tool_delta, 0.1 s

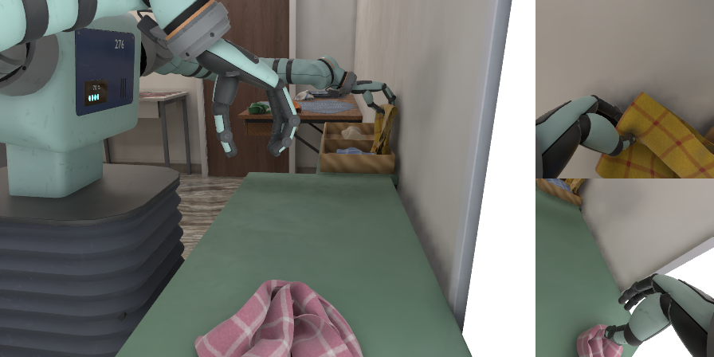R -18 94 440, 0 100 0, 96 0 27, 36, tips 13 15 105, 18 64 106, 4 63 105. L 319 152 1112, 50 87 -1, -86 49 14, 1, tips 12 -37 102, 18 -50 104, 3 -51 105. Base. Camera 297, 0 29 96, 100 1 0

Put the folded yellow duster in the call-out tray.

R500500500500500500501t500500500i500500500m500499500 L500502504503500499499t502490496i499508497m500504499 B500500500
